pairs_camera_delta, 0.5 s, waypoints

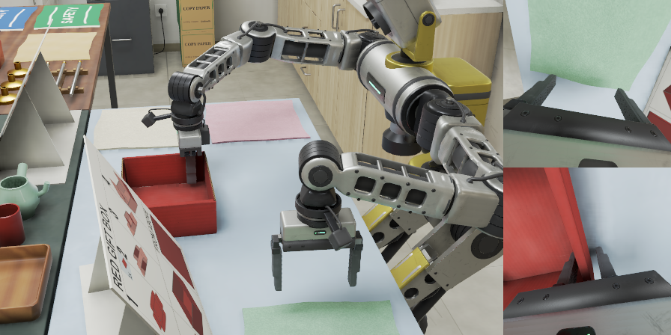R -137 14 1482, 1 87 49, -16 -48 86, 33. L 103 181 1064, 1 88 47, -100 5 -6, 110. Base. Camera 739, -1 -88 -48

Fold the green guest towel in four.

R: position x=+0 y=-29 z=-16 rotation rx=+0.1 ry=+0.0 rz=+0.0 | L: position x=+0 y=+0 z=+0 rotation rx=+0.0 ry=+0.1 rz=-0.1 | base forward=+0 left=+0 turn_left=+0.0
